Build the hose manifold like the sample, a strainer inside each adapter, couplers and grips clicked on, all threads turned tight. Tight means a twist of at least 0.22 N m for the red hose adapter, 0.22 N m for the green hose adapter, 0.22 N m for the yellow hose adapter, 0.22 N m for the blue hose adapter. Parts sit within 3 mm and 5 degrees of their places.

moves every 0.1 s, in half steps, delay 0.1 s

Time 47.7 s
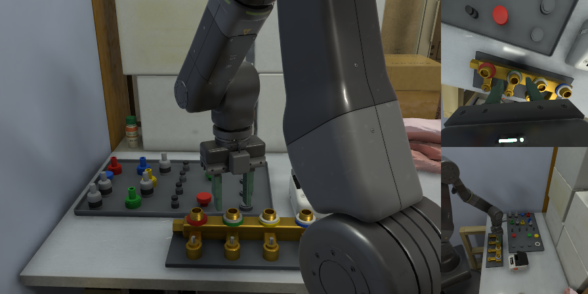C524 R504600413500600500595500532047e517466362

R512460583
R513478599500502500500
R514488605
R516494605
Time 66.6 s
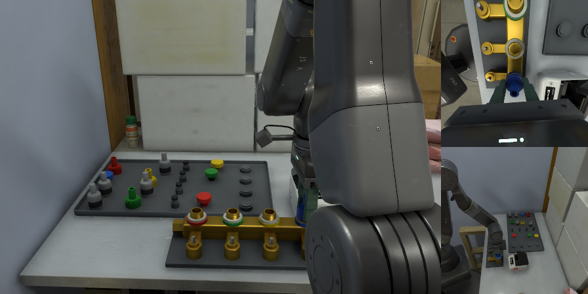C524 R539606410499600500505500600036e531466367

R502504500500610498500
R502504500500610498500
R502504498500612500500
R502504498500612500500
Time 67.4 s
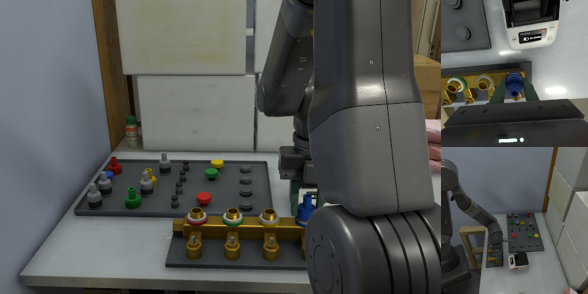C524 R539606411500600501599500485036e531466367

R500502498500612500500
R500502498500610500500
R500502498500610500500
R500502498500612500500
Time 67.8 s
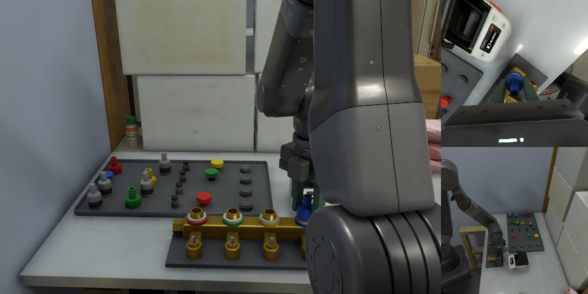C524 R539606411500600501555500417036e531466367

R500502498500612500500
R500502500500612500500
R500502500500612500500
R498502500500612500500
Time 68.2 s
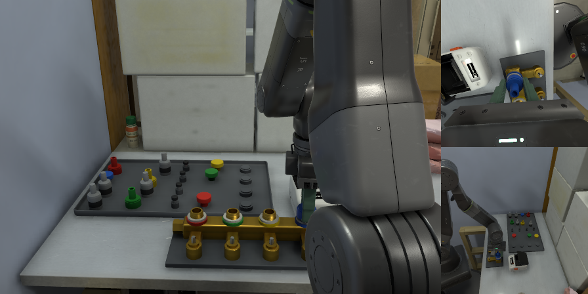C524 R539606410500600500475500403036e531466367

R498502500500610500500
R498502500500602500500
R500502500500566500500
hold
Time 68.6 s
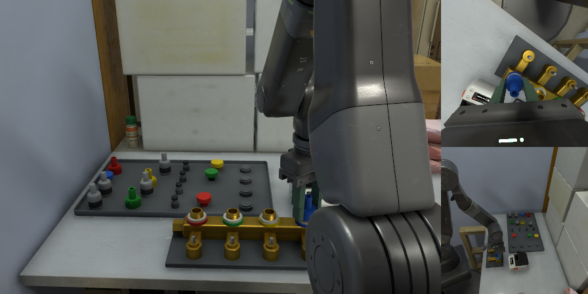C524 R539606410500600500413500451036e531466367

hold
hold
R500502500500502500511
hold
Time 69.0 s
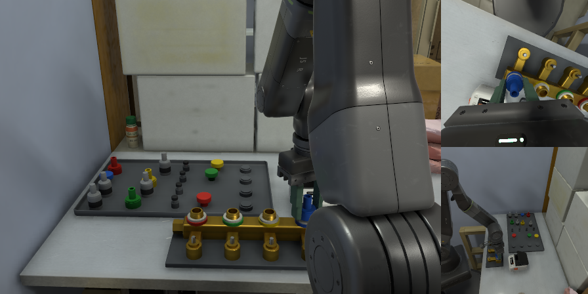C524 R539606410500600500408500461036e531466367

hold
hold
R500500500
hold
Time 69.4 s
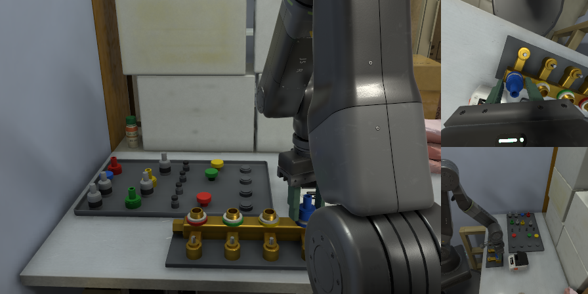C524 R539606410500600500408500461047e531466368

R500498500500474500500
R500500500500430500500
R500500498500400500500
R500500498500392500500
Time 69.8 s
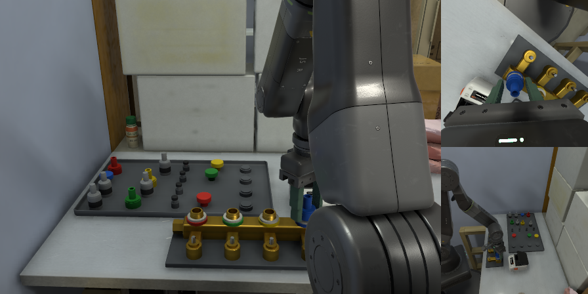C524 R539606411500600500426500432047e531466368

R500498498500390500500
R500498498500390500500
R500500500500390500500
R500500500498390500500
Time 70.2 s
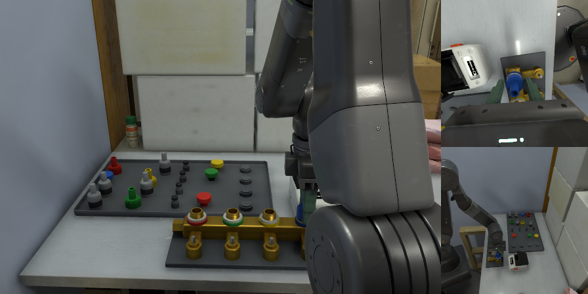C524 R539606410500600500501500400047e531466367

R500500500498390500500
R500500498500390500500
R500500498500390502500
R500498498500390502500
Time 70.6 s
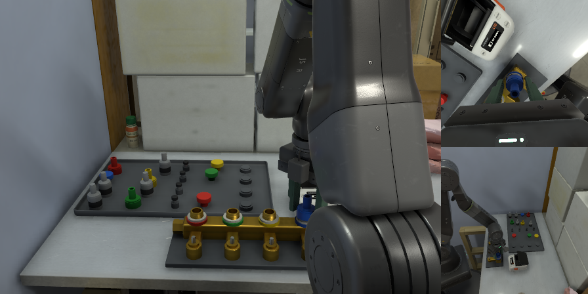C524 R539606410500600500575500434047e531466368

R500498500500390500500
R500500500500390500500
R500500498500390500500
R500500498500390500500
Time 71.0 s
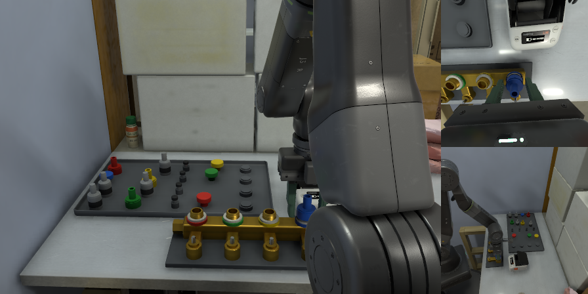C524 R539606411500600500599500511047e531466367

R500498498500390500500
R500498500500390500500
R500500500500390500500
R500500498500390500500
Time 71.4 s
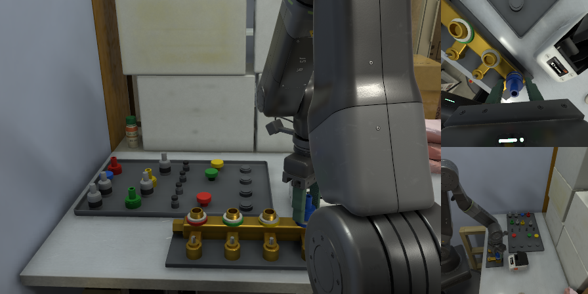C524 R539606411500600500558500581047e531466367

R500500498500390500500
R500498498500392500500
R500500500500392500500
R500500500500390502500
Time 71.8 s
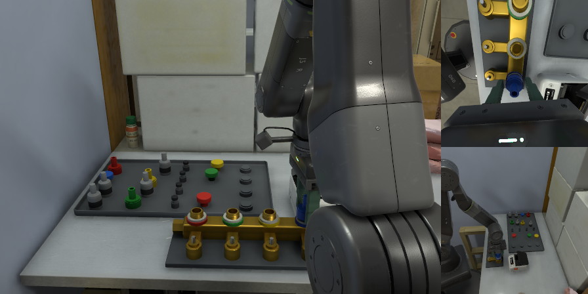C524 R539606410500600500480500598047e531466367

R502500500500390502500
R502498498500390500500
R500498498500390500500
R500498498500390500500
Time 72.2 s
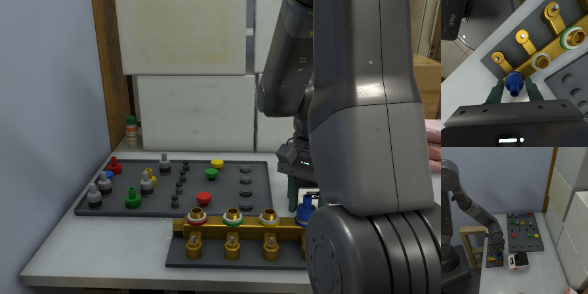C524 R539606410500600499414500550047e531466368

R500500500500414500500
R500500500500460500500
R500500500500490500500
hold
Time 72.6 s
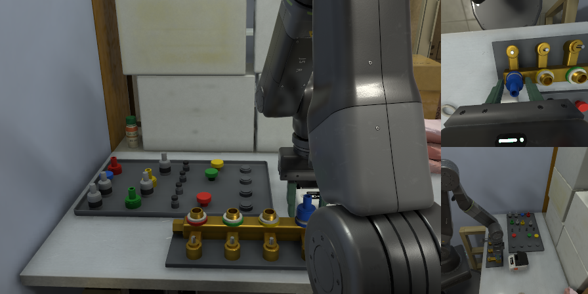C524 R539606411500600499400500503047e531466368

hold
R500498498500502500460
R500498498500500500460
R500500498500500500460
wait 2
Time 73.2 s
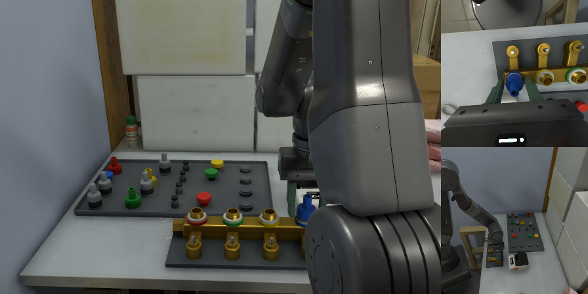C524 R539606410500600499400500503047e531466368

R500498500502500500490
R500498500502524500490
R500498500500570500490
R500498500500600500500
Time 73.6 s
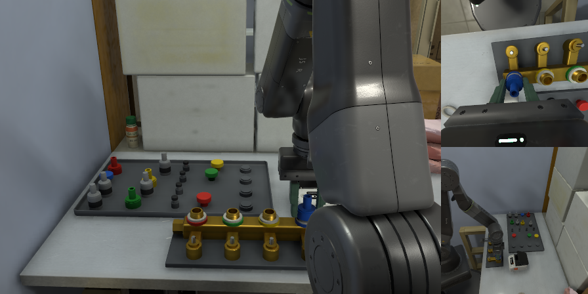C524 R539606410500600500400500506035e531466368

R500498500502608500500
R500498500502610500500
R500498500500610500500
R500498500500610500500
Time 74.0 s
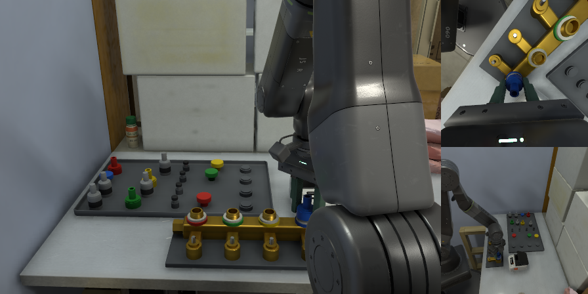C524 R539606410500600500430500571035e531466368

R500498500502610498500
R500498500500610498500
R500498500500610500500
R500498500500610500500
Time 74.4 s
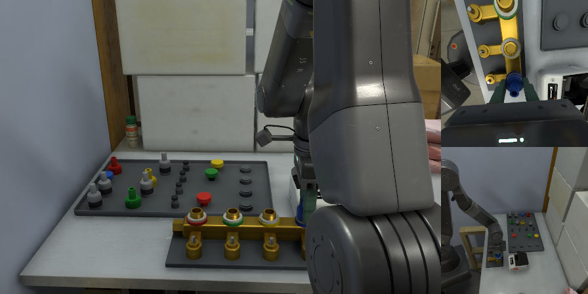C524 R539606410499600500516500599035e531466368

R500498500500610498500
R500498500500610498500
R500498500500610500500
R500498500500610498500
